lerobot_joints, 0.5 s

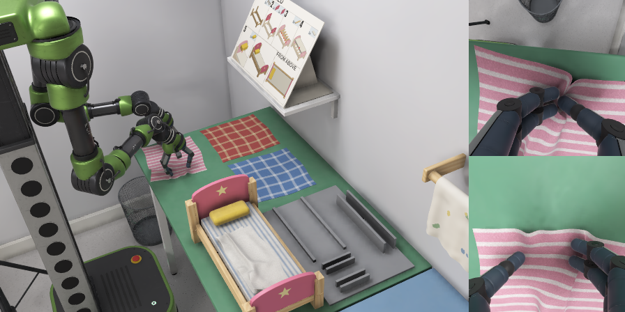R joints -44 -9 98 -32 -61 -128, 391 4 15, 3 0 -100, -100 -1 -3, 56, tips 0 -36 145, 12 38 147, -12 35 146. L joints -10 -19 107 -9 -50 -166, 392 177 8, -3 0 -100, 100 1 -3, 0, tips 0 22 143, 12 6 144, -12 7 143. Torso joints 678. Base. Camera 22 -1592 1292, 28 74 -61, 91 -41 -8
{"right_j1.pos": -44.0, "right_j2.pos": -8.6, "right_j3.pos": 98.3, "right_j4.pos": -31.9, "right_j5.pos": -61.0, "right_j6.pos": -127.8, "right_grip.pos": 44, "right_thumb_x.pos": 0.0, "right_thumb_y.pos": -36.3, "right_thumb_z.pos": 145.3, "right_index_x.pos": 11.5, "right_index_y.pos": 38.1, "right_index_z.pos": 146.8, "right_middle_x.pos": -11.5, "right_middle_y.pos": 34.7, "right_middle_z.pos": 146.4, "left_j1.pos": -10.4, "left_j2.pos": -19.4, "left_j3.pos": 106.9, "left_j4.pos": -9.0, "left_j5.pos": -50.2, "left_j6.pos": -165.7, "left_grip.pos": 0, "left_thumb_x.pos": 0.0, "left_thumb_y.pos": 22.2, "left_thumb_z.pos": 143.1, "left_index_x.pos": 11.5, "left_index_y.pos": 6.1, "left_index_z.pos": 143.5, "left_middle_x.pos": -11.5, "left_middle_y.pos": 7.1, "left_middle_z.pos": 143.1, "t1.pos": 678.2, "forward.pos": 0.0, "left.pos": 0.0, "turn_left.pos": 0.0}

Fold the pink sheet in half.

{"right_j1.pos": -44.3, "right_j2.pos": -9.0, "right_j3.pos": 101.0, "right_j4.pos": -31.4, "right_j5.pos": -62.9, "right_j6.pos": -128.8, "right_grip.pos": 45, "right_thumb_x.pos": 0.0, "right_thumb_y.pos": -37.8, "right_thumb_z.pos": 145.3, "right_index_x.pos": 11.5, "right_index_y.pos": 36.6, "right_index_z.pos": 146.6, "right_middle_x.pos": -11.5, "right_middle_y.pos": 35.8, "right_middle_z.pos": 146.4, "left_j1.pos": -10.3, "left_j2.pos": -19.3, "left_j3.pos": 106.8, "left_j4.pos": -9.0, "left_j5.pos": -50.1, "left_j6.pos": -165.7, "left_grip.pos": 0, "left_thumb_x.pos": 0.0, "left_thumb_y.pos": 5.8, "left_thumb_z.pos": 137.3, "left_index_x.pos": 11.5, "left_index_y.pos": 17.0, "left_index_z.pos": 137.6, "left_middle_x.pos": -11.5, "left_middle_y.pos": 16.4, "left_middle_z.pos": 137.3, "t1.pos": 678.2, "forward.pos": 0.0, "left.pos": -0.1, "turn_left.pos": 0.0}
